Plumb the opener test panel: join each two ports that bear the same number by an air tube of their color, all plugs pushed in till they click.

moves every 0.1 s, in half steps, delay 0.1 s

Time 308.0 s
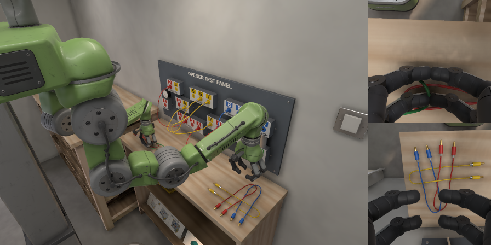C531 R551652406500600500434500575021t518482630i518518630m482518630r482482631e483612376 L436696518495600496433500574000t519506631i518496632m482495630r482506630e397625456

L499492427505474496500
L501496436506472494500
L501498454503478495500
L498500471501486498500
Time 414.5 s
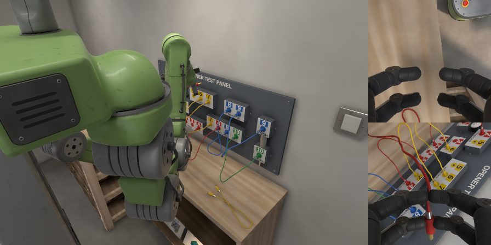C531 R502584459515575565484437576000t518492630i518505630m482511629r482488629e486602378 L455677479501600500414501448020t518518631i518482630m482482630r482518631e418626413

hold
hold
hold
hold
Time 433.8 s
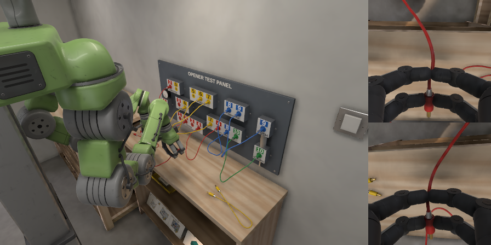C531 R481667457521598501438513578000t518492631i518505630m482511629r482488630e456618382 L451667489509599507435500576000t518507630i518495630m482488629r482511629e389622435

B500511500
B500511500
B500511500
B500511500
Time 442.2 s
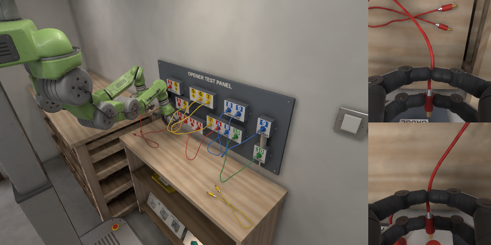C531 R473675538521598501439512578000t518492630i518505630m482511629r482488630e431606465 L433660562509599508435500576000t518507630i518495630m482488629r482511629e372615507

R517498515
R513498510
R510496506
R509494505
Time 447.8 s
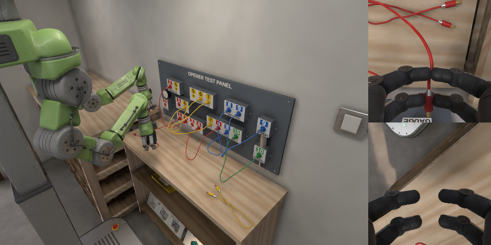C531 R451672479509599496505504600021t518482631i518518631m482519631r482482631e412626415 L437661562509599508435500576000t518507630i518495630m482488629r482511629e374614508

R575516424509570508500 L544508505
R557510443506550506500 L532506505
R533506464502526501500 L519504504
R515502483501510498500
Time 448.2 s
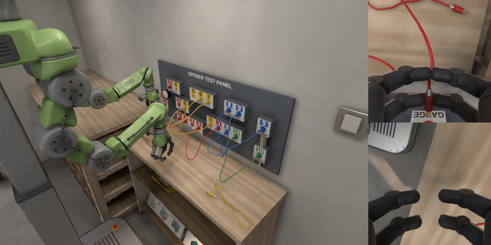C531 R466676465500600500549500587021t518482631i518518631m482519631r482482631e413628411 L446662564509599508435500576000t518507630i518495630m482488629r482511629e381612511

hold
R498498499
L498498499
hold
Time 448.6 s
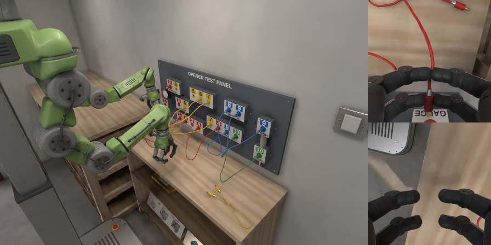C531 R469676462500600501555499583021t518482631i518518631m482519631r482482631e412629411 L448663564509599508435500576000t518507630i518495630m482488629r482511629e382612512

Re502474501
hold
hold
R498498499500500500500 L507498509
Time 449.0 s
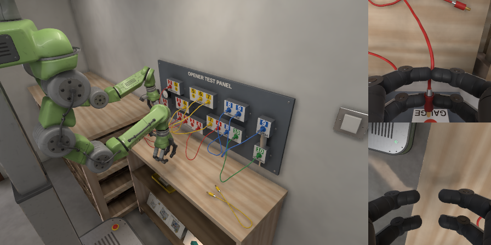C531 R469676462500600500555500583021t518482631i518518631m482519631r482482631e412628411 L448663564509599508435500576000t518507630i518495630m482488629r482511629e382612512

L515496518
L518496520
L516498516
L512498512
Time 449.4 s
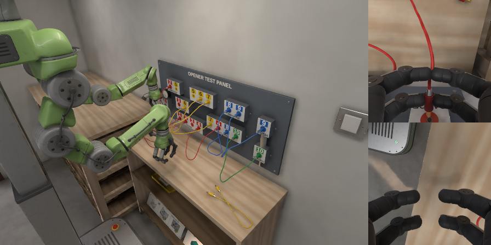C531 R469676462500600500555500583021t518482631i518518631m482519631r482482631e413628411 L451663568509599508435500576000t518507630i518495630m482488629r482511629e385610515

L509498508
L504498505
L504496505i500515490
L506494506
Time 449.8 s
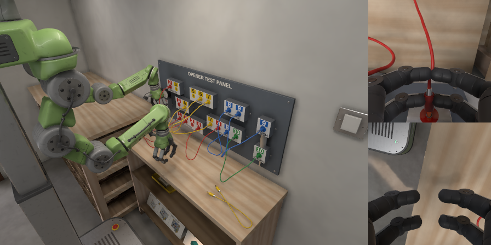C531 R469676462500600500555500583021t518482631i518518631m482519631r482482631e412628411 L453663569509599508435500576000t518507630i518495630m482489629r482511629e387609516

L506490506
L508486507
L509484508
L506488506
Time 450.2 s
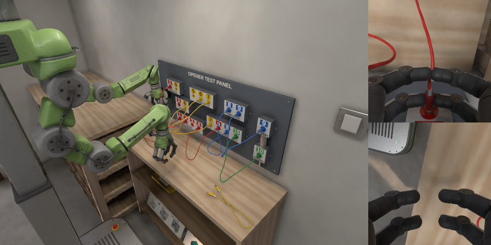C531 R469676462500600500555500583021t518482631i518518631m482519631r482482631e413628411 L454661570509599508435500576000t518507630i518495630m482489629r482511629e388608517

L504490505r500486492
L504494505
L504498505
hold
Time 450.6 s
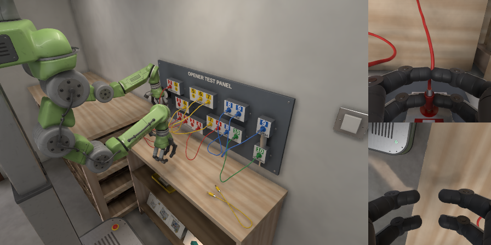C531 R469676462500600500555500583021t518482631i518518631m482519631r482482631e413628411 L454661570509599508435500576000t518507630i518495630m482489629r482511630e388607518

hold
hold
L503498502t500485489i500523482m500522485r500478485
L502500501500500500500t500478481i500531469m500531473r500469473
L502500501t500477480i500532468m500532471r500468471
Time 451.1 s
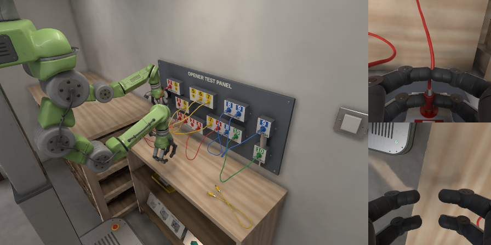C531 R469676462500600500555500583021t518482631i518518631m482519631r482482631e413628411 L454662570509599508435500576000t518507630i518495630m482489629r482511629e388607517

L502498504t501478481i500532469m500532472
L506494506t501479483i500530471r500468472
L510492511
L515492514
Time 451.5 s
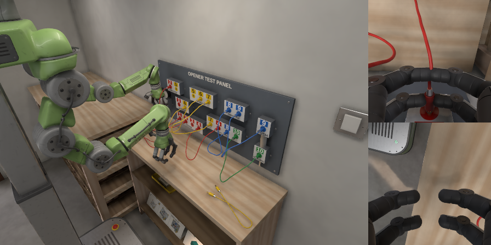C531 R469676462500600500555500583021t518482631i518518631m482519631r482482631e413628411 L454662570509599507434500575000t519505628i518497629m482490629r482511629e389607518

L516490516i500531470
L518488517t500479482
L518488517
hold
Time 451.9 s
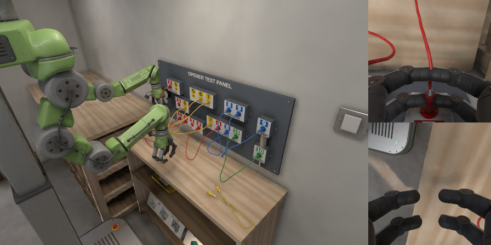C531 R468676462500600500555499583021t518482631i518518631m482519631r482482631e413628411 L455662571509599507434500575000t518505629i518496629m482490629r482511629e390606519

R502502501
hold
hold
hold
hold
hold
Lr500467472
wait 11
L504494505i500531470m500531473r500468473
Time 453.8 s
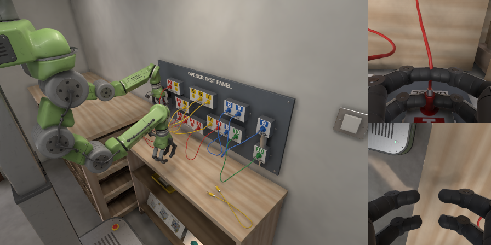C531 R468676462500600500555499583021t518482631i518518631m482519631r482482631e413628411 L455662571508599507434500575000t519505629i518496629m482490629r482511629e390606519

L498498499t500487489i500522482m500523483r500476483
L498498496t500502498i500502496m500506496r500493496
L498496496t500512502i500487501m500494501r500506501
L496488495t500513502i500484501m500492501r500507501
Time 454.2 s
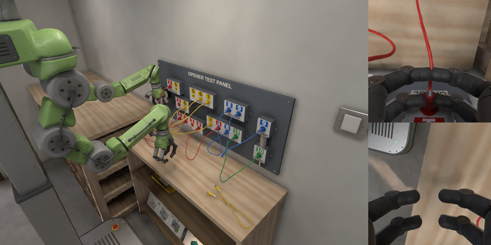C531 R469676462500600500555500583021t518482631i518518631m482519631r482482631e413628411 L455662571509599508434500575000t519507629i518496629m482490629r482512629e389607518

L489478491t500513502i500483502m500491501r500507501
L472466481t500504501i500492502m500495501
L452460472i500498501m500499500r500501500
L433470465499498502500t500498500i500502500m500501500
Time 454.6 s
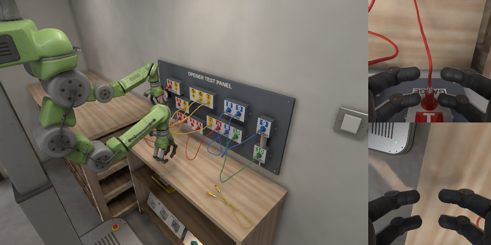C531 R469676462500600500555500583021t518482631i518518631m482519631r482482631e412628411 L452657569509599508435500576024t519520631i518480630m482481630r482519631e387607516

L420486458499492502500
L418502454498472503500
L422516454495446504500
L430532457494420503500
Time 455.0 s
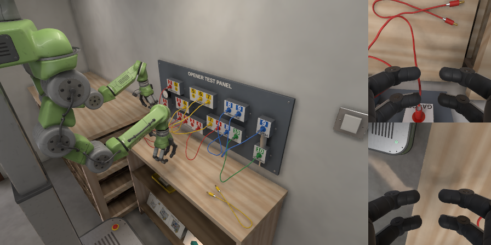C531 R469676462500600500555500583021t518482631i518518631m482519631r482482631e412628411 L437654561508599509428500569021t519518631i518482630m482482630r482519630e375613508

L437544458494404503500
L447556464492398505500
L455566471492396502500
L466574480493396500500
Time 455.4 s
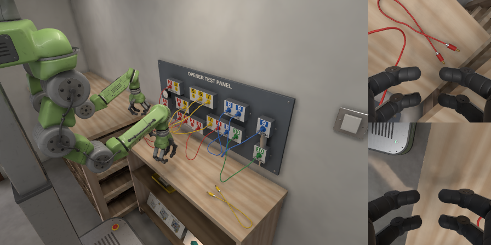C531 R469676462500600500555500583021t518482631i518518631m482519631r482482631e413628411 L423663552501600507400500509020t519518631i518482630m482482630r482519630e365621500

L476580486494398499500
L486580492495406497500
L493572496496418495500
L497550498498446496500
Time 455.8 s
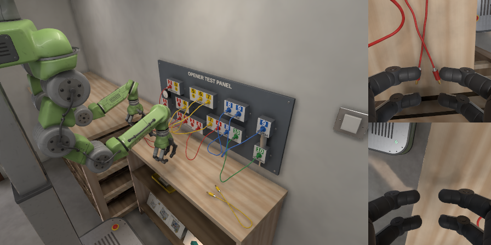C531 R469676462500600500555500583021t518482631i518518631m482519631r482482631e413628411 L418680549498600501421499439020t519518631i518482630m482482630r482519630e362630498

L497530498499474497500
L497514498
L498504499500498500500
L498498499
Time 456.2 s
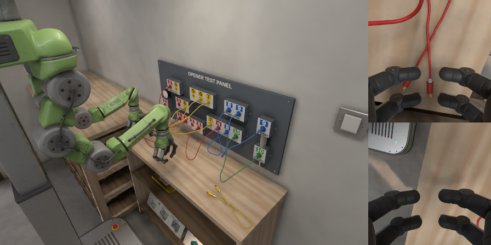C531 R469676462500600500555500583021t518482631i518518631m482519631r482482631e413628411 L417688548500600500439500420020t519518631i518482630m482482630r482519630e360633497

hold
hold
L496504500
L492512502500498500500
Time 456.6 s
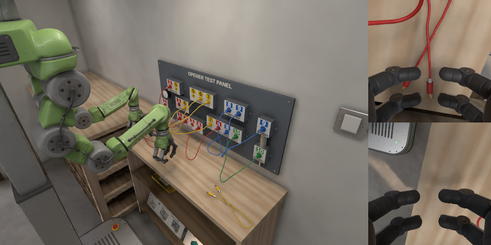C531 R469676462500600500555500583021t518482631i518518631m482519631r482482631e413628411 L417688548499600500440499420020t519518631i518482630m482482630r482519630e360633497

L486524504
L482534503500498500500
L482540503501498498500
L487540502
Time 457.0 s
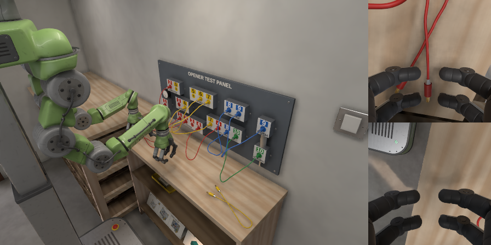C531 R469676462500600500555500583021t518482631i518518631m482519631r482482631e413628411 L414694549499600500441499419020t519518631i518482630m482482630r482519630e359634497

L493530500
L496520500
L494512494
L493508489
